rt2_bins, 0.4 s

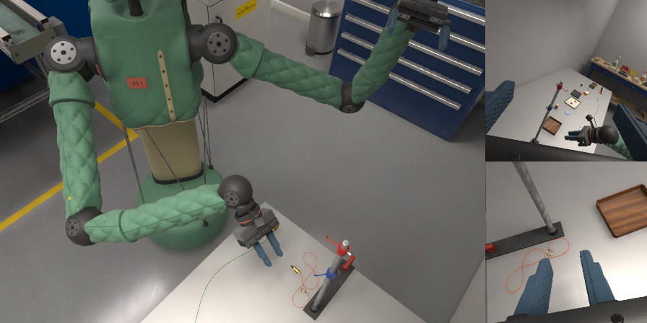R 800 267 994, 62 35 -70, 50 -87 1, 32. L 537 652 1437, 85 -52 -7, -50 -85 17, 110. Camera 1182 109 1925, -61 12 -79, 21 98 -1

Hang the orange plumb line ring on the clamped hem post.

0 139 172 69 117 150 118 182 128 128 128 128 128 128 0
